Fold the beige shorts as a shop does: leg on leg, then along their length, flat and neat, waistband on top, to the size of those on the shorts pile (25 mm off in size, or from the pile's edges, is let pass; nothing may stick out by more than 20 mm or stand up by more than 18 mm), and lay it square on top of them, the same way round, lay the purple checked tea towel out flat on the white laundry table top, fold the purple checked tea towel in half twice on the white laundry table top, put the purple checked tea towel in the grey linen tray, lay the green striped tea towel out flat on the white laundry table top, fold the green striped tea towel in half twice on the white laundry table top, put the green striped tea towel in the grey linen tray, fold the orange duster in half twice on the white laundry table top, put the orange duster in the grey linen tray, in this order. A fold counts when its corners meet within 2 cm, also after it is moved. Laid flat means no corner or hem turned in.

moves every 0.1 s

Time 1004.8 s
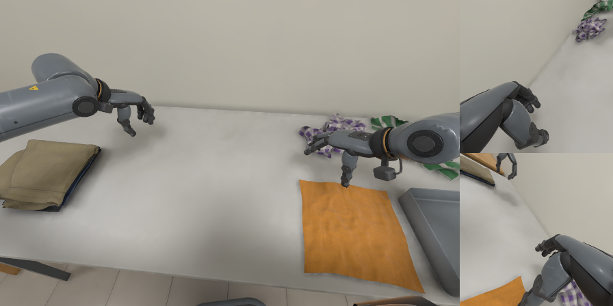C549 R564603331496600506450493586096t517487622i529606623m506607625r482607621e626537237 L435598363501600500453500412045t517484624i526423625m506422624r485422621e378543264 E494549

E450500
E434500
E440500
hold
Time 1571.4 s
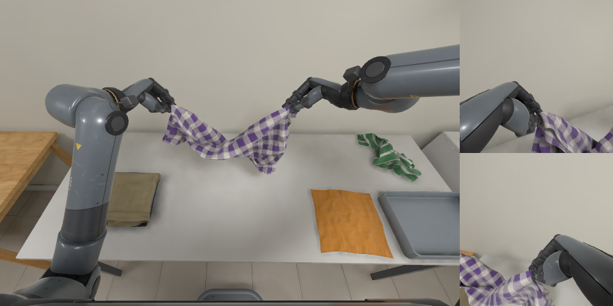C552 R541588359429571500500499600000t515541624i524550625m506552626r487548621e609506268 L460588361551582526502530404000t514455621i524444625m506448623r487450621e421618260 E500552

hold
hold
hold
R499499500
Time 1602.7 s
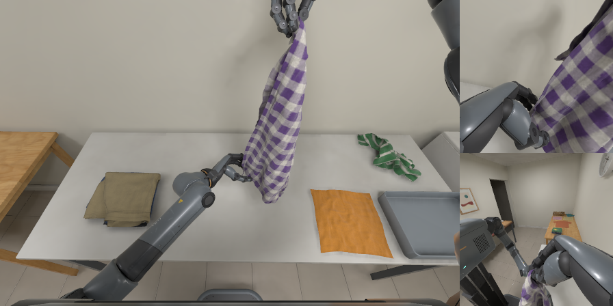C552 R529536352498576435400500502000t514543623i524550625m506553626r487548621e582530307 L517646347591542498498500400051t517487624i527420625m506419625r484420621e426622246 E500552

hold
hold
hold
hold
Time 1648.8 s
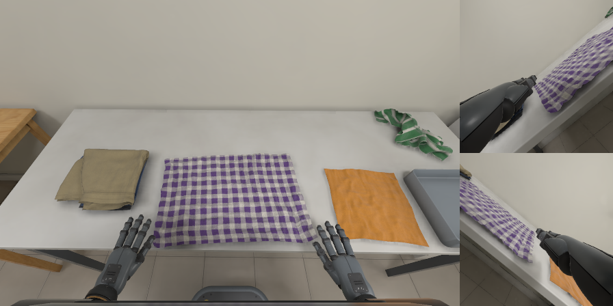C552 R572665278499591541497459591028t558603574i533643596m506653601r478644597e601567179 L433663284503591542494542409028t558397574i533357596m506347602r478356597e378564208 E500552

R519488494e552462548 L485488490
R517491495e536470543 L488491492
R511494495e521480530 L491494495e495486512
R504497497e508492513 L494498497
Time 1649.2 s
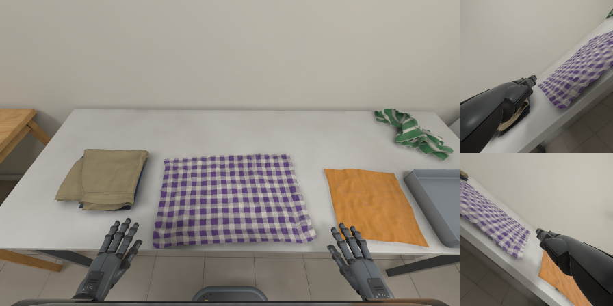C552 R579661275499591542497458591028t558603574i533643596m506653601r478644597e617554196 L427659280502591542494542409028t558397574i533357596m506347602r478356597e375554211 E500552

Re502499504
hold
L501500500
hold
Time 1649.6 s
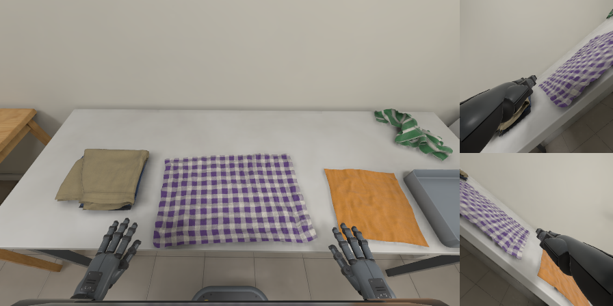C552 R579661275499591542497458591028t558603574i533643596m506653601r478644597e618553198 L427659280502591542494542410028t558397574i533357596m506347602r478356597e375554212 E500552

hold
R499501500
hold
hold
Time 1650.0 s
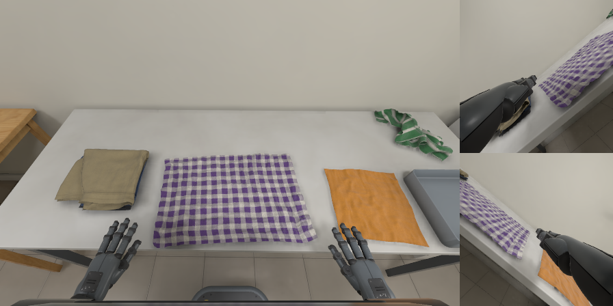C552 R579661275499591542497458591028t558603574i533643596m506653601r478644597e618554198 L427659280502591542494542409028t558397574i533357596m506347602r478356597e375554212 E500552

L501500500
hold
hold
Lt510507504i499505505m500502502r500501500
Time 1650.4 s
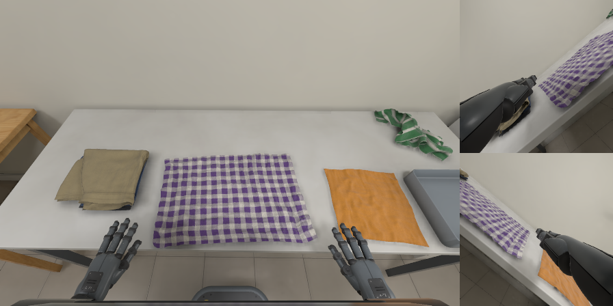C552 R579661275499591542497458591028t558603574i533643596m506653601r478644597e618554198 L427659280502591542494542409028t558397574i533357596m506347602r478356597e375554212 E500552

Lt523532520i499511512m500512510r501506506
Lt515562538i497526522m500526518r502516514
Lt482586546i497527520m500533517r502522517
Lt441588532m500534513r502524516
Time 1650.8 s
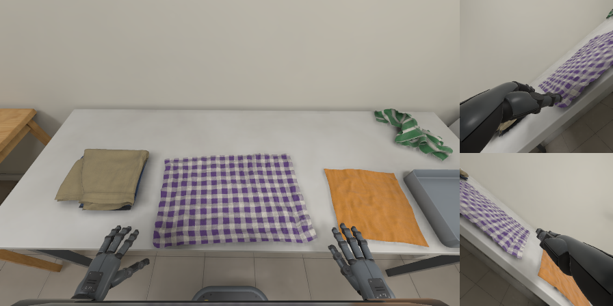C552 R579661275499591542497458591028t558603574i533643596m506653601r478644597e618554198 L427659280502591542494542409069t568465617i530383618m506376620r480374612e375554212 E500552

Lt446557515i498515507r502517509
Lt462533500r502515506
Lt486514496r501510504
Lt493507498
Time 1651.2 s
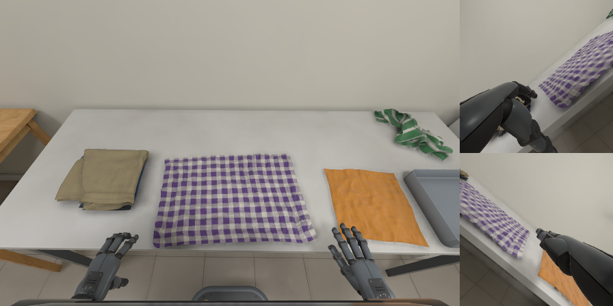C552 R579661275499591542497458591028t558603574i533643596m506653601r478644597e618554198 L427659280502591542494542409096t519512622i529394623m506392624r482392621e375554212 E500552

Lt497503499
Rt507496503i500497504m500499502
Rt522473516i498487513m500490509r500496504
Rt518443535i497477520m500478517r501487512
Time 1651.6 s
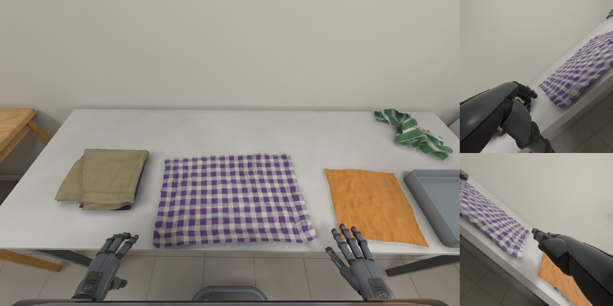C552 R579661275499591542497458591034t571591581i532636604m506648607r478642599e618554198 L427659280502591542494542409096t517513622i529394623m506393624r482393621e375554212 E500552

Rt490417546i496469522m500464520r503475520
Rt444407535i498478514m500465514r503475517
Rt446434517i498485508m500476507r502477513
Rt462465502i499493503m500488502r501485506
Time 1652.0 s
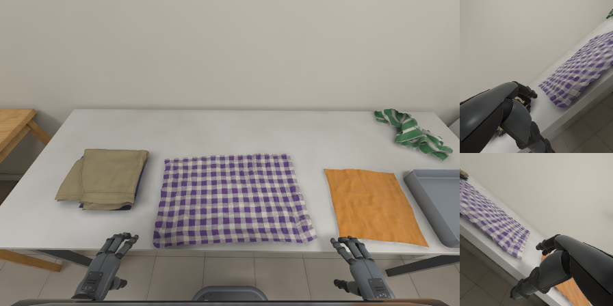C552 R579661275499591542497458591096t529496625i529609622m506609624r481613619e618554198 L427659280502591542494542409096t517513622i529394623m506393624r482393621e375554212 E500552

Rt487485496
Rt491494498
hold
B500500495
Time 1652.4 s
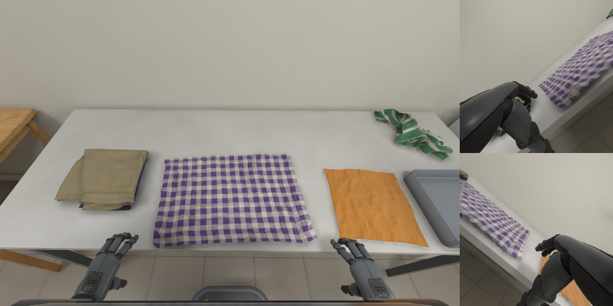C552 R579661275499591542497458591096t518487622i529607623m506607625r482607621e618554198 L427659280502591542494542409096t517513622i529394623m506393624r482393621e375554212 E500552

B500500483
B500500464
R501500499 B500500448
L501500501 B500500438
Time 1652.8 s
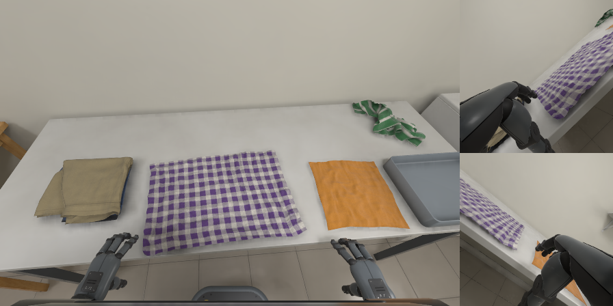C552 R579661275499591542497458591096t517487622i529607623m506607625r482607621e619554200 L427659280502591542494542410096t517513622i529394623m506393624r482393621e376554209 E500552

B500500435
B500500438
B500500446
B500500461
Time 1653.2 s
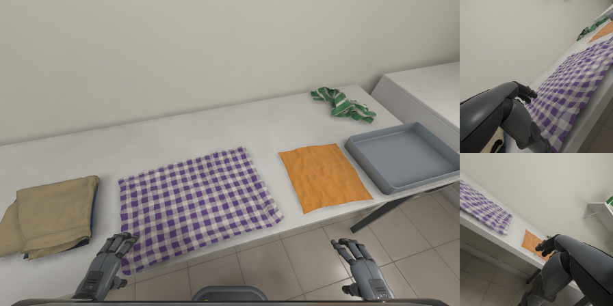C552 R579661275499591542497458591096t517487622i529607623m506607625r482607621e619553199 L427659280502591542494542409096t517513622i529394623m506393624r482393621e375554210 E500552

B500500478
L499500499
R499500501
hold
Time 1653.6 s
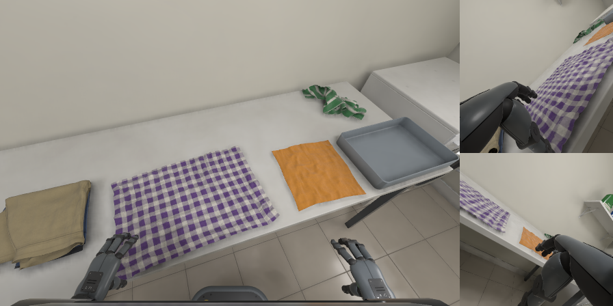C552 R579661275499591542497458591096t517487622i529607623m506607625r482607621e618554197 L427659280502591542494542409096t517513622i529394623m506393624r482393621e375554212 E500552

hold
hold
hold
R498497505500499500500t500501501i500498501m500499500r500498500e506498512 L499495508499503500500t500498501i500501501m500502500r500502500
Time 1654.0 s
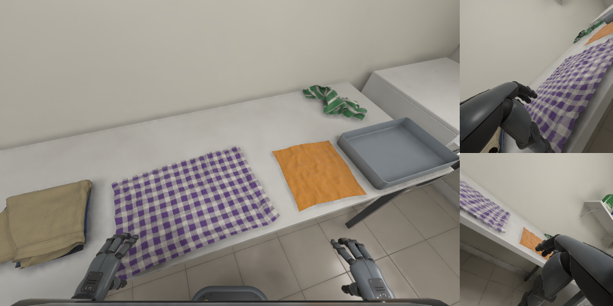C552 R579661276499591542497458591096t517487622i529607623m506607625r482607621e618554198 L427659280503591542494542409096t517513622i529394623m506393624r482393621e375554212 E500552

R495493512499498500500t500503501i500496502m500497500r500497500e512494524 L497490518497506501500i500504502m500503500r500503500
R492489520498497500500i500495502m500499500r500496500e515491536 L497486529495510502500i499506502m500501500r500504500e494477529
R491487524497497500500t500510503i499490502m500496500r500495500e515488541 L498483537494512502500t500492502i499510502m500503500r501506500e495471531
R490487524497497500500t500504501i500497500m500496500e507493520 L500483537494513501500t500495501i500504500m500505500r500503500e498472539
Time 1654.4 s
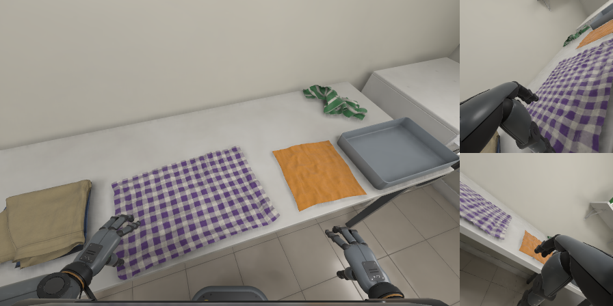C552 R576656284497592539493461592092t517493624i528598626m506604625r482602621e624550211 L426652293506594534478535409091t517508623i528405627m506396624r483399621e373545223 E500552

R490488522498497500500t500504501i500498500m500495500r500496500e489510471 L501484535495513501500t500494501i500500499r500504500e501473541
R492488520498497500500t500502500i500500499m500495500r500496500e481521454 L501486535495512502500t500495500i500496498m500505500r500504500
R493486520499496500500i500499500m500499500e491512481 L502488534495512502500i500496498m500505500
R494490516499497500500t500499500i500501500r500499500e501504503 L502492526496509501500i500496498m500505500r500503500e501495512
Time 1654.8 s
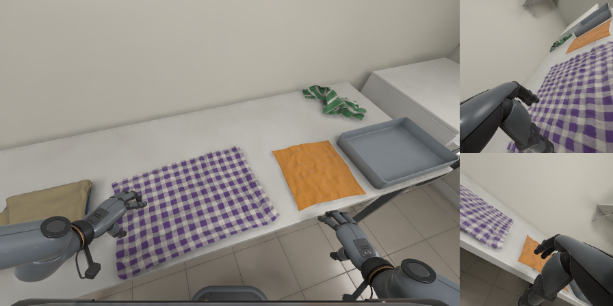C552 R572651294496593536488463592086t517496624i528597625m506599625r483598621e620555203 L427647308510596526461527412081t517502624i528406627m506402624r483403621e373536239 E500552

R497497508t500501500i500499500m500499500r500499500e502501504 L501497513498504500500i500496498e501495509
Rt500508501i500495501m500497500e500501500 Li501495498e501496507
Rt500514502i499491501m500495500 Lt500494501m500501501
Rt499497499i500501500m500499500 Lt499501500i501492498m500500501r500499500
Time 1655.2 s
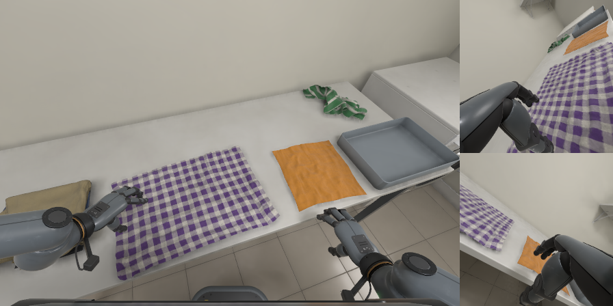C552 R571650294496593536488464593074t517504625i528592626m506596625r483597621e621555203 L427647309510597524459526413078t517499624i528406627m506405625r483404621e374534241 E500552

Rt500494499 Li500496498m500499500r500500499e500498504
Rt500492498 Li500498498m500500499
Rt500497499i500502499 Li500500499r500501500
Li500498498
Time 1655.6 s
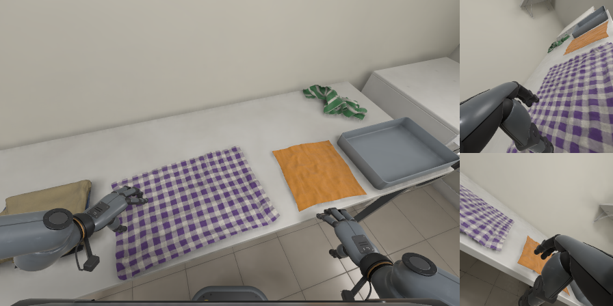C552 R571650294496593536488464593084t517496624i528597625m506597625r483597621e621555202 L427647309510597524459526413080t517502624i528406627m506405624r483404621e374533242 E500552

L499500499i500496498
Li501494498
Lt500496501m500501501
Lt500490501i500497499m500503500e499497503
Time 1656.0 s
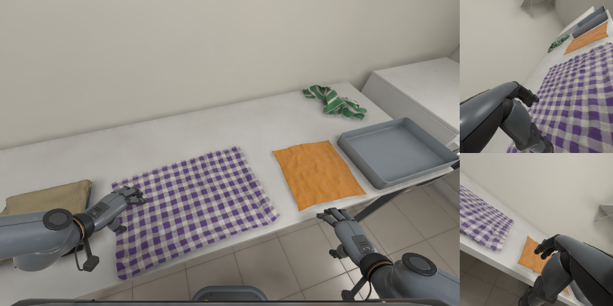C552 R571650294496593536488464593085t517496624i528597625m506597625r483597621e621555203 L427647309510597524459526413079t517500624i528405627m506405625r483405621e374534242 E500552

Lt501486501i500501500m500504500
hold
L500500499t500508499i501493498m500497500
Li501493497
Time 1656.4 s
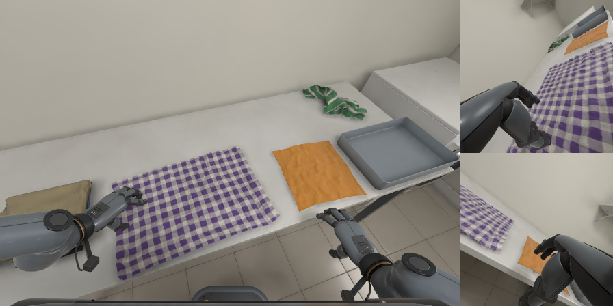C552 R571651294496593536488464593085t517496624i528597625m506597625r483597621e621555203 L427647309510596524459526413070t517494625i528408627m506407624r483405621e374533243 E500552

Li501493497
Li500496498m500499500
Li500496497e501498503
Li500496498
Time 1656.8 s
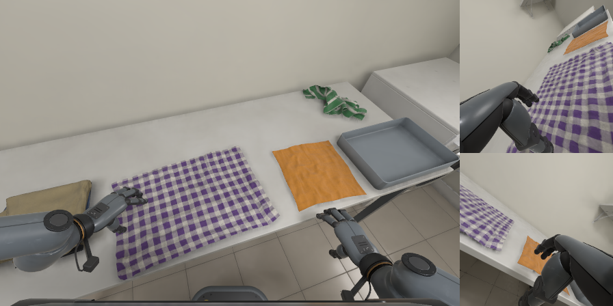C552 R571651294496593536488464593085t517496624i528597625m506597625r483597621e621555203 L427647309510597524459526413080t517502624i528405627m506405624r483405621e374533243 E500552

hold
Li500501499
hold
R498498504500499500500t500501500i500499500r500497500 L501499507499502500500t500497500i500503500m500503500r500503500e502499506
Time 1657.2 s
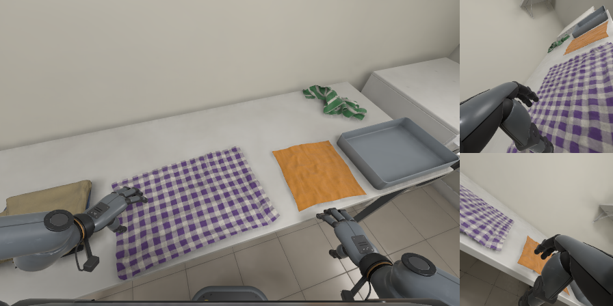C552 R571651294495593536488464593085t517496624i528597625m506597625r483597621e621555203 L427647309510597524459526413080t517502624i528405625m506405624r483405621e374533243 E500552

R494495514499498500500t500506501i500496501m500498500 L503498522496508501500t500498500i500501500m500501500e502499515
R491493521498496500500t500504500i500495500m500496500r500496500 L506497537495513502500t500491501i500504501m500503500r500505500e503502528
R491493523498495500500t500502500i500498500m500499500 L510496548494517503500t500498500i500504500m500504500r500503500e505498541
R491494522498495500500t500508501i500495501m500498500r500496500 L513495554494520503500t500497500i500504500m500505500r500504500e511493557
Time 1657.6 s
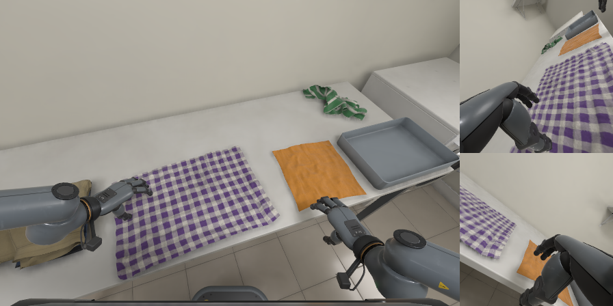C552 R568647303493594533482466592077t517500624i528593625m506595625r483593621e625553215 L430647319511598518448521417071t517496624i528409625m506409624r484409621e374534250 E500552

R489494521498495500500t500502500i500498500m500496500e509492540 L514496555495521504500m500504500
R490495518498496500500t500503500i500496500m500495500r500495500e506486547 L512498547497518505500t500498499i500503499m500504500r500503500
R494497515498497499500t500500499m500495500e503484540 L510501531498510504500i500504499r500502500
R496497510499497499500t500501500i500498500m500496500e500487531 L508502519498506502500t500500499i500500499m500501500
